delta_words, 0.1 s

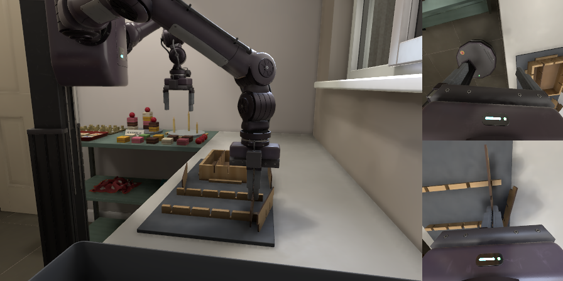R 100 252 624, 0 100 0, 98 0 -20, 2. L -136 91 1172, -1 100 0, 89 0 -46, 110. Base. Camera 301, 0 19 98, 100 0 0

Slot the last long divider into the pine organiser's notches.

R up 3 close 2 L right 0 B500500500
